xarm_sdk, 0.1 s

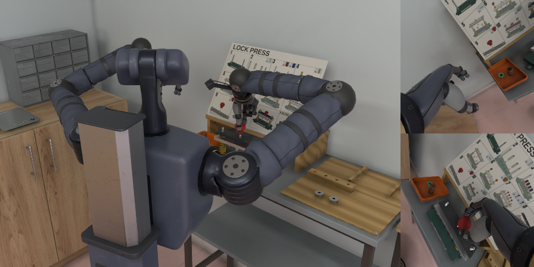R 505 -51 960, 0 0 -100, 97 23 0, 31, tips 15 23 124, 24 68 125, 6 69 125, -10 42 56, -22 42 51. L 573 274 1001, 0 0 -100, -96 29 0, 73, tips 15 -3 124, 24 -91 126, 6 -91 125, -10 -40 66, -22 -39 59. Base. Camera -777 -562 1561, 81 42 -42, 46 -89 -1
right.set_servo_cartesian([505.0, -50.6, 960.2, 180.0, 0.2, 103.0])
right.set_gripper_position(275)
right.move_thumb(14.9, 22.5, 124.0)
right.move_index(24.3, 68.4, 125.1)
right.move_middle(6.2, 68.8, 125.1)
right.move_ring(-10.3, 41.9, 56.3)
right.move_little(-21.8, 41.7, 50.9)
left.set_servo_cartesian([573.3, 273.9, 1000.8, 179.9, -0.2, -107.1])
left.set_gripper_position(651)
left.move_thumb(15.2, -2.6, 124.3)
left.move_index(23.6, -91.3, 125.6)
left.move_middle(5.8, -90.8, 125.5)
left.move_ring(-9.9, -40.0, 65.8)
left.move_little(-21.6, -39.0, 59.1)
base.move(0.0, 0.0, 0.0)

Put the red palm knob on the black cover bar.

right.set_servo_cartesian([506.1, -50.3, 957.1, 180.0, 0.2, 103.0])
right.set_gripper_position(144)
right.move_thumb(16.5, 44.1, 118.2)
right.move_index(22.6, 57.1, 122.2)
right.move_middle(5.9, 58.1, 121.4)
right.move_ring(-10.6, 42.1, 56.1)
right.move_little(-21.4, 41.7, 50.7)
left.set_servo_cartesian([573.2, 273.8, 1000.9, 179.9, -0.2, -107.1])
left.set_gripper_position(652)
left.move_thumb(15.3, -2.2, 124.4)
left.move_index(23.5, -91.1, 125.7)
left.move_middle(5.8, -90.6, 125.5)
left.move_ring(-9.9, -39.9, 65.8)
left.move_little(-21.4, -39.0, 59.1)
base.move(0.1, 0.0, 0.0)
